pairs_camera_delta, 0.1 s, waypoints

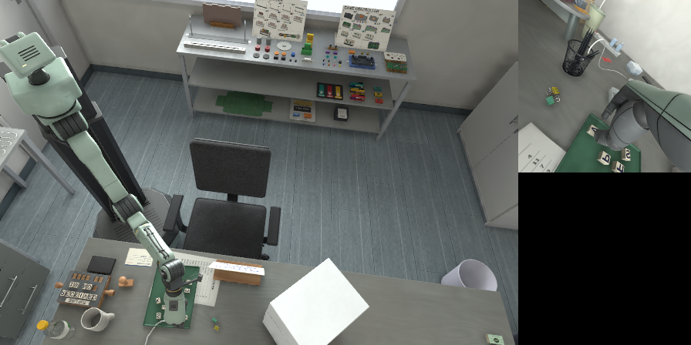R -317 599 1305, -5 55 83, -1 84 -55, 13, tips 19 34 149, 20 79 150, 8 52 90, -13 49 80. Base. Camera 1500, 5 -55 -84

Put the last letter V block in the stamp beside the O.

position x=-1 y=+12 z=+18 rotation rx=+0.4 ry=+0.0 rz=+0.1 grip=+1 thumb thumb_x=+0 thumb_y=+0 thumb_z=+0 index index_x=+0 index_y=+1 index_z=+0 middle middle_x=+0 middle_y=+0 middle_z=+0 ring ring_x=+0 ring_y=+0 ring_z=+0 | base forward=+0 left=+0 turn_left=+0.0
